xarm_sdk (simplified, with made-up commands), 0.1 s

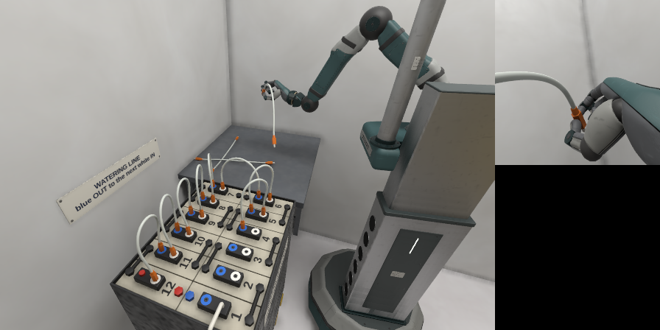R 285 639 1165, -7 95 -31, 71 26 65, 1, tips 18 35 105, 18 58 108, 7 46 62. Base. Camera -823 465 1479, 82 18 -54, 21 -98 -1
arm.set_servo_cartesian([285.3, 638.7, 1165.4, 115.5, -44.0, 165.7])
arm.set_gripper_position(11)
arm.move_thumb(17.8, 35.4, 104.7)
arm.move_index(18.4, 57.6, 107.7)
arm.move_middle(6.6, 45.7, 62.4)
base.move(0.0, 0.0, 0.0)

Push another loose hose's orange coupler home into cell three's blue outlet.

arm.set_servo_cartesian([282.1, 624.3, 1165.2, 115.7, -45.0, 165.6])
arm.set_gripper_position(0)
arm.move_thumb(20.8, 57.6, 91.3)
arm.move_index(24.5, 34.4, 88.7)
arm.move_middle(6.6, 45.7, 62.5)
